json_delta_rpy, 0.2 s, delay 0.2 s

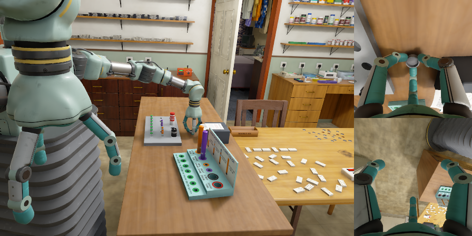R 379 -358 381, 0 0 -100, 0 100 0, 127, tips 0 -72 147, 62 36 147, -62 36 147. L 483 616 21, 0 0 -100, 74 67 0, 26, tips 0 20 146, 19 -11 146, -19 -10 146. Base. Camera 579 -617 592, -14 92 -37, 98 17 4

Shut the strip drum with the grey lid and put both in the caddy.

{"right": {"position": {"x": -0.3, "y": 0.2, "z": 0.1}, "grip": 0.71, "thumb": {"thumb_x": 0.0, "thumb_y": 3.5, "thumb_z": -0.4}, "index": {"index_x": -5.7, "index_y": -3.7, "index_z": -0.5}, "middle": {"middle_x": 5.7, "middle_y": -3.7, "middle_z": -0.5}}, "left": {"position": {"x": -3.9, "y": -9.4, "z": 38.8}, "rotation": {"roll": -1.4, "pitch": -0.1, "yaw": 0.0}, "grip": 0.08}}
